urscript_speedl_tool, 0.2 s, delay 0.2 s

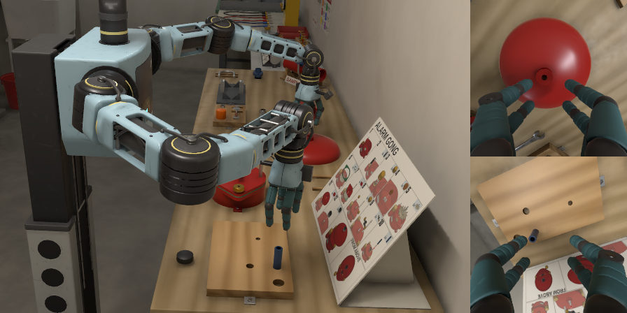R 127 598 1021, -1 100 1, 35 -1 94, 60, tips 18 -38 131, 19 38 131, -19 37 131, -19 -37 131. L 257 630 1678, 0 100 0, -72 0 -70, 45, tips 19 30 131, 19 -30 131, -19 -30 131, -19 30 131. Base. Camera 733, 2 41 91, 100 -4 0

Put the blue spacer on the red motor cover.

speedl(in_tool([-0.007, -0.011, 0.003, 0.00, 0.00, 0.00]), a=5) # right
rq_move(119) # right
set_thumb([0.000, 0.000, 0.000]) # right
set_index([0.000, 0.000, 0.000]) # right
set_middle([0.000, 0.000, 0.000]) # right
set_ring([0.000, 0.000, 0.000]) # right
speedl(in_tool([0.000, 0.000, 0.000, 0.00, 0.00, 0.00]), a=5) # left
rq_move(153) # left
set_thumb([0.000, 0.000, 0.000]) # left
set_index([0.000, 0.000, 0.000]) # left
set_middle([0.000, 0.000, 0.000]) # left
set_ring([0.000, 0.000, 0.000]) # left
set_base([0.000, 0.000, 0.00])
